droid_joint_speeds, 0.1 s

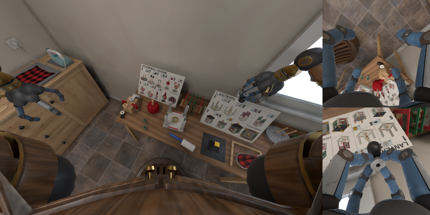R joints 94 80 -82 117 88 -89 17, 537 -534 349, 20 14 -97, 98 6 21, 31, tips 0 -23 177, 27 -1 179, 0 28 178, -23 -1 178. L joints 102 86 -85 114 88 -95 -106, 440 648 343, 0 0 -100, 45 89 0, 130, tips 0 75 179, 74 0 179, 0 -74 179, -75 0 179. Torso joints 401. Base. Head 0 57. Camera 104 0 869, 54 0 -84, 0 -100 0

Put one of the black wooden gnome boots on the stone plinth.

[0.30, 0.06, 0.03, -0.37, 0.15, -0.03, -0.80, 0.92, 0.000, 0.000, 0.000, 0.000, 0.000, 0.000, 0.000, 0.000, 0.000, 0.000, 0.000, 0.000, 0.00, 0.01, 0.02, 0.00, 0.02, -0.01, 0.00, 0.33, 0.000, 0.000, 0.000, 0.000, 0.000, 0.000, 0.000, 0.000, 0.000, 0.000, 0.000, 0.000, -0.013, 0.000, 0.000, 0.00, 0.00, 0.00]
